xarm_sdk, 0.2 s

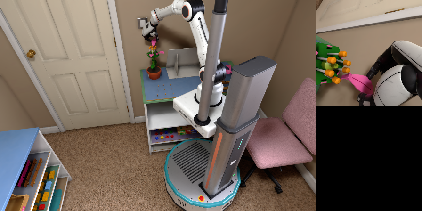R 819 -65 1076, 24 -55 -80, 75 63 -21, 21, tips 22 37 176, 21 97 178, 9 63 94, -15 59 84, -31 58 76. Base. Camera -574 730 1766, 64 -37 -67, -53 -85 -4
arm.set_servo_cartesian([818.9, -65.2, 1075.6, -165.5, 34.5, 138.3])
arm.set_gripper_position(133)
arm.move_thumb(22.1, 37.0, 176.1)
arm.move_index(21.3, 96.6, 177.9)
arm.move_middle(9.2, 62.6, 94.4)
arm.move_ring(-14.6, 59.3, 83.8)
arm.move_little(-30.5, 58.0, 75.8)
base.move(0.0, 0.0, 0.0)

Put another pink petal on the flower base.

arm.set_servo_cartesian([819.3, -64.4, 1078.0, -164.7, 39.5, 136.1])
arm.set_gripper_position(39)
arm.move_thumb(22.6, 41.9, 175.2)
arm.move_index(22.3, 91.3, 176.9)
arm.move_middle(9.1, 62.7, 95.2)
arm.move_ring(-14.3, 59.5, 84.1)
arm.move_little(-29.8, 58.1, 75.6)
base.move(0.1, 0.0, 0.0)
